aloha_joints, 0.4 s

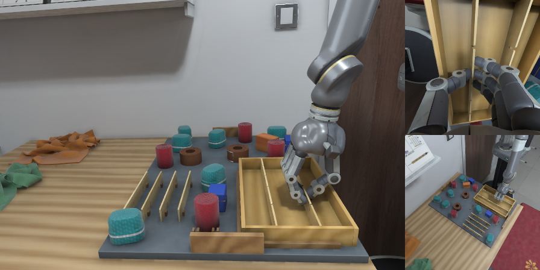R joints -43 38 -5 126 -19 12 43, 435 256 60, 16 -1 -99, 98 13 16, 1, tips 0 -14 175, 30 10 178, 0 10 178, -30 11 178. Torso joints 809. Camera 504 932 423, 23 -92 -31, -97 -22 -6
[-0.744, 0.656, -0.092, 2.192, -0.326, 0.207, 0.758, 0.00, 0.000, -0.014, 0.175, 0.030, 0.010, 0.178, 0.000, 0.010, 0.178, -0.030, 0.011, 0.178, 0.809]

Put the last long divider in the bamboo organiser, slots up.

[-0.748, 0.660, -0.095, 2.190, -0.327, 0.207, 0.759, 0.10, 0.000, -0.021, 0.175, 0.030, 0.018, 0.178, 0.000, 0.018, 0.178, -0.030, 0.018, 0.178, 0.809]
